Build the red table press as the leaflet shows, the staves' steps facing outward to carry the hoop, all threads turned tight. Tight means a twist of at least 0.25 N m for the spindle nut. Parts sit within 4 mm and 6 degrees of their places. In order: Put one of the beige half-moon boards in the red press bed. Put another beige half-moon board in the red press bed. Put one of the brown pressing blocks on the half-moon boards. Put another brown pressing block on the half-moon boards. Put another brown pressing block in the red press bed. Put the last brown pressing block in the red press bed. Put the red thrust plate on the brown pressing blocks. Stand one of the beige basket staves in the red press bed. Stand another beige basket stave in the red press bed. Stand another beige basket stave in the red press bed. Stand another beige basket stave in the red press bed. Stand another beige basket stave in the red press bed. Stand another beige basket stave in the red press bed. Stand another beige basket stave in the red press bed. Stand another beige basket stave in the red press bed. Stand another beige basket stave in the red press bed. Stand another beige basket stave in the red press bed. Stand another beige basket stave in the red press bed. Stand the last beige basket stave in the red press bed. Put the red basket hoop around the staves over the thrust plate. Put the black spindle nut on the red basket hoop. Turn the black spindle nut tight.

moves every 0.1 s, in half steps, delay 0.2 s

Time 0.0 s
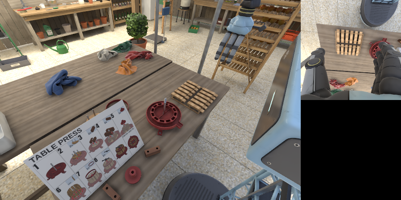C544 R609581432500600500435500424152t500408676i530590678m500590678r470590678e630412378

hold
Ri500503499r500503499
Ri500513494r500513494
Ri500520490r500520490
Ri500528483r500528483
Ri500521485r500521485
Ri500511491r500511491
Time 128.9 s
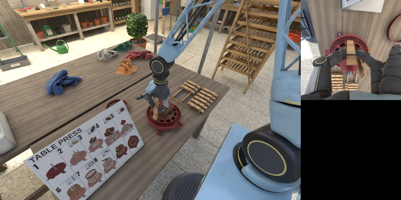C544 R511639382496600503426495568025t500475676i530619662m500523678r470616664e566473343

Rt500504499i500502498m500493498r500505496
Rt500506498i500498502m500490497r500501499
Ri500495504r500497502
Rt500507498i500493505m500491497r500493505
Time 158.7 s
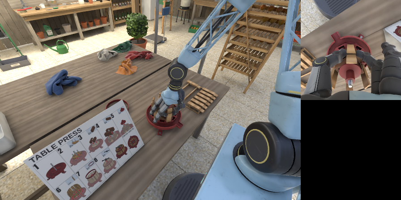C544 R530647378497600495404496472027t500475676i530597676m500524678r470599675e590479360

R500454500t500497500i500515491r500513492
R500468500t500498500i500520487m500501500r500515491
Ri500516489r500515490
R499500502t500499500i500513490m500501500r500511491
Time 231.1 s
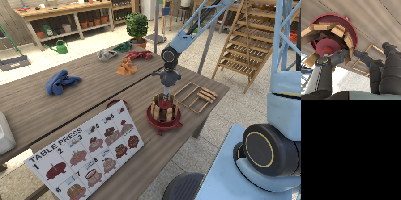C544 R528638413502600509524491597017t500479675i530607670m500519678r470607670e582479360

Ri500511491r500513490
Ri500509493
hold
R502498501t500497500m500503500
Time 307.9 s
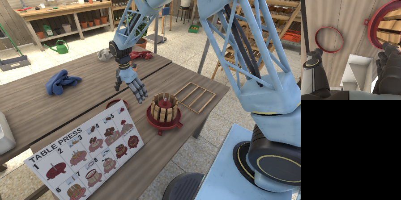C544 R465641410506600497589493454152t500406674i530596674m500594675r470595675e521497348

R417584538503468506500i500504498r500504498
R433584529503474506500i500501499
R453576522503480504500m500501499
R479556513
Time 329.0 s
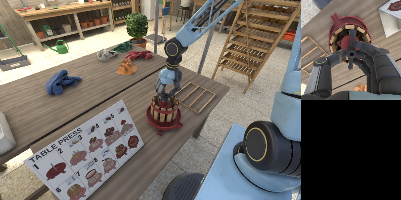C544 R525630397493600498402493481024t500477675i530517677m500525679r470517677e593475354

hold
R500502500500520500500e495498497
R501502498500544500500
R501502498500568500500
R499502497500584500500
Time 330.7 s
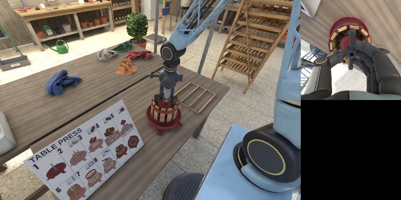C544 R524630396501600506529494596024t500477676i530516676m500524679r470517676e570470338

R495500502502566501500
R496500503500538500500
R496500503500514500500
hold
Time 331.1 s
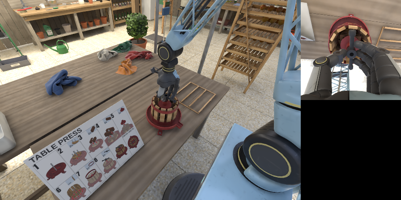C544 R524630395504600505568494573024t500477676i530516676m500524678r470517676e566470336

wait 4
Rt500507499i500502501m500490497r500501501
Rt500490505i500513504m500508503r500515505
Rt500460508i500541508m500530507r500546507
R499502502t500440502i500557505m500549504r500564502
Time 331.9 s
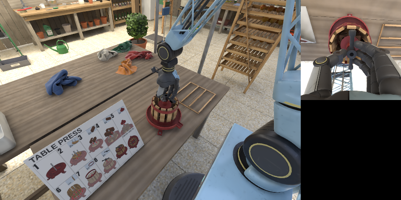C544 R524630395504600505569494572025t500477676i530518676m500525679r470518677e566470336

Rt500445497i500550500m500546499r500553497
Rt500462492i500534495
Ri500520495m500522494r500513496
Ri500511496
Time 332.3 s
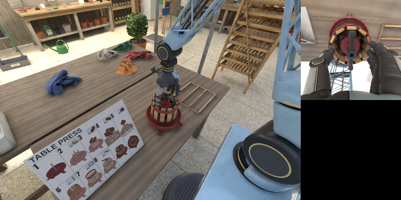C544 R524631396504600505569494572129t500421681i530576683m500573683r470582681e566471337

Rt500495498
R504500505497500501500
R511500518493500505500t500499499
R518500533492500507500
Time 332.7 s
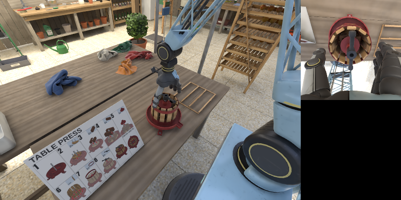C544 R524631396504600505569494572152t500408676i530590678m500590679r470590679e566471337

R524500548
R521500553t500499500
R513500558
R512500560500500500500
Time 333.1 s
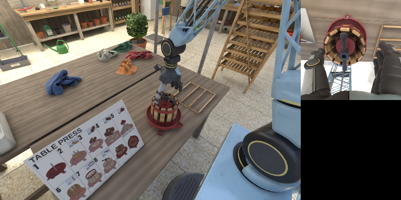C544 R528631404500600501569499572152t500408676i530590678m500590679r470590679e569473343

R514502561
R529502558e515514534
R555500554
R575500533t500502501
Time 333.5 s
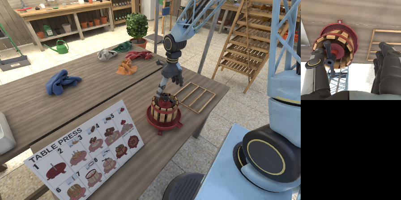C544 R531631417500600500569500572152t500406675i530590678m500590679r470590679e570476351

R581500500
R568500460t500503501
R547500432
R512500422
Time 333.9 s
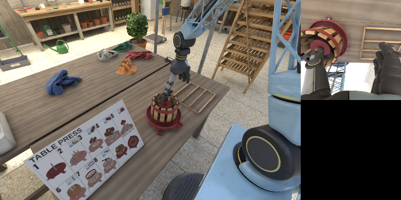C544 R546631421500600500569500572152t500406676i530591678m500590679r470590679e577474349

R474500424
R443502443t500498499
R422502475
R421500513t500497498
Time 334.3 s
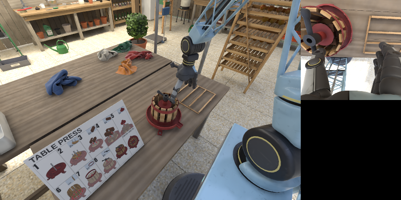C544 R546631405500600501569499572152t500410677i530591678m500590679r470590679e576470340

R433500550t500496498e477522545
R463502571e488526553
R500502582
R536500571
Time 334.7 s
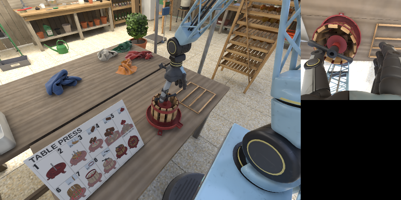C544 R531631410501600501569499572152t500407675i530591678m500590679r470590679e570474348

R567500549t500501501
R580500513
R578500475t500503502
R557500443
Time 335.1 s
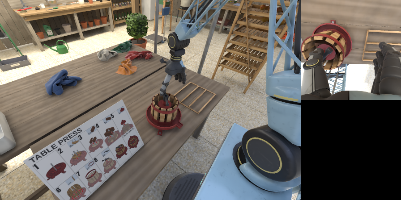C544 R540632423500600500569500572152t500404674i530591678m500590679r470590679e575476352

R526500421t500503501
R490500421t500501501
R452500434
R429502463
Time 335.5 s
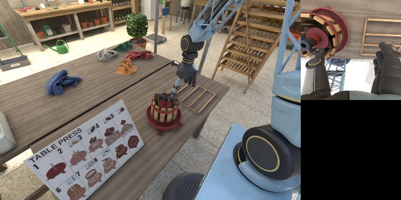C544 R550632410500600501570499572152t500409677i530591678m500590679r470590679e577471343

R418502500t500498499
R428502535t500498498e476520539
R450502564t500497498e485526551
R485502579
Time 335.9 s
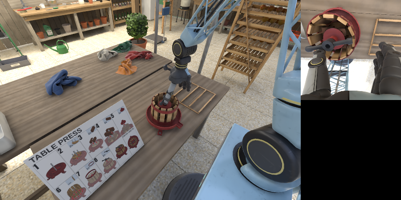C544 R535632405501600501569499572152t500409677i530591678m500590679r470590679e571473344

R522500579
R554500558
R578500528
R581500491t500502500
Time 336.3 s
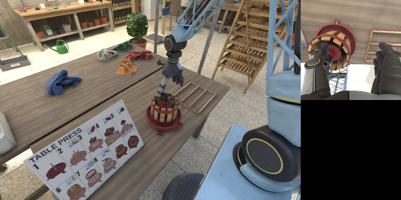C544 R534632421501600500569500572152t500405675i530591678m500590679r470590679e572477353

R569500454t500503501
R539500430
R503500417
R466502426
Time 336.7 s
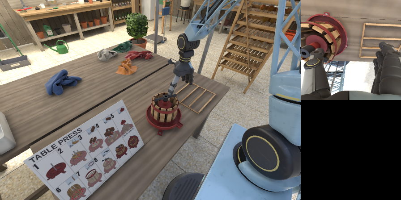C544 R550632416500600501570500572152t500408676i530591678m500590679r470590679e578473347

R435502448t500499500
R422500484
R421500522t500498499e473516531
R440502553t500498499e481524547
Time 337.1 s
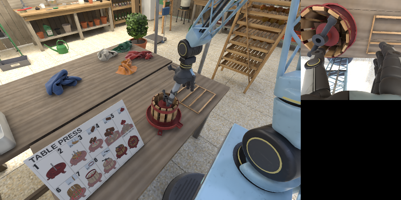C544 R541633403501600501569499572152t500409676i530591678m500590679r470590679e573471342

R470502577e487526552
R508500580
R544500568
R569502541
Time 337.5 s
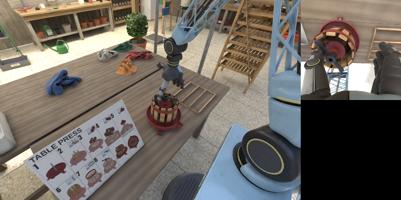C544 R531633415501600500569499572152t500406675i530591678m500590679r470590679e570476352

R582502505t500501501
R575500469
R554500436t500502501
R523500426t500502501
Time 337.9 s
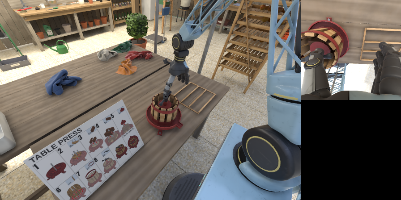C544 R545633421500600500570500572152t500405675i530591678m500590679r470590679e577475352

R493500432
R475500447
R468500463
R475500479t500498499
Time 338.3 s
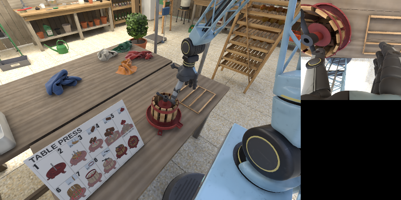C544 R549633407500600501569499572152t500409677i530591678m500590679r470590679e577471343

R486500492
hold
hold
Rt500497498
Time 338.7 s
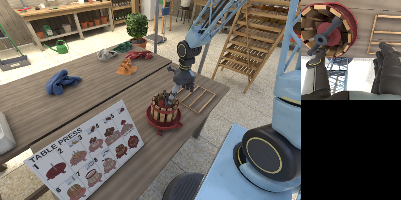C544 R545633403501600501569499572152t500409677i530591678m500590679r470590679e575471342

R492498498
R478498494
R466500495t500496498
R463500500t500495498
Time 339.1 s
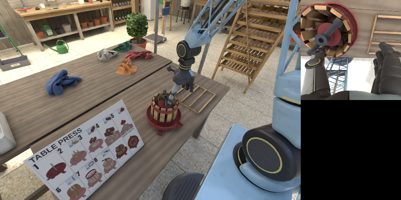C544 R543633403501600501569499572152t500409676i530591678m500590679r470590679e575471342

R467500506t500494498
R469500510e497506514
R473500512t500493497e499506513
R477500512t500491496e494506510
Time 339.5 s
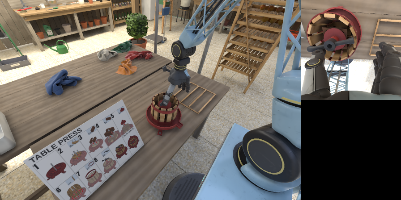C544 R537633403501600500568499573152t500411677i530591678m500590679r470590679e573472343

R479500513t500490495e492504507
R482500511e492502502
Rt500489494
Rt500488494
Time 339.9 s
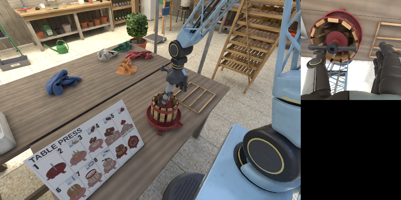C544 R535633404501600500566500575152t500411678i530591678m500590679r470590679e573473345

Rt500487494
R492498502
R504498497t500486493
R511490492
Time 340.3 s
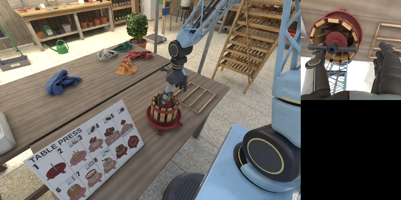C544 R535634404501600500565500576152t500408676i530591678m500590679r470590679e573472345

R517474491
R515448490t500496497
R508422491t500505502
R503408495t500508504
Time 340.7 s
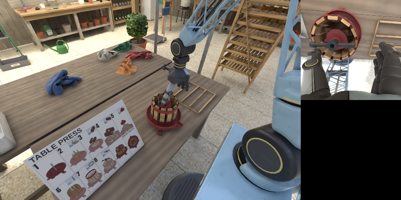C544 R538625402500600501569499573152t500398671i530591678m500590679r470590679e575469338

R502410497t500508504
R499430497t500505503
R499456497
R500476500
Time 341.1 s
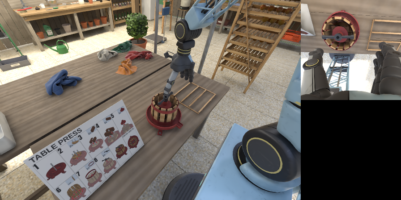C544 R538609401500600501569499572152t500406675i530591678m500590679r470590679e580464323

R500490500
R500496500
hold
hold
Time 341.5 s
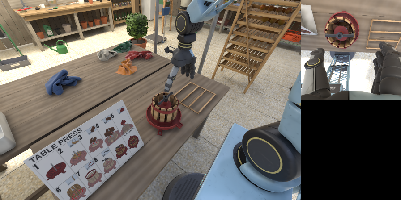C544 R538606400500600501569499572152t500407675i530591678m500590679r470590679e581464321

hold
hold
hold
hold
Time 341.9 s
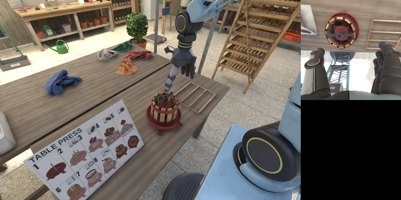C544 R538606400500600501569499572152t500407676i530591678m500590679r470590679e581464321

hold
hold
hold
hold
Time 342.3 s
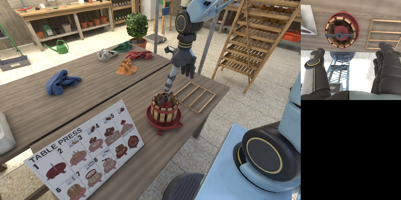C544 R538606400500600501569499572152t500407676i530591678m500590679r470590679e581464321

done
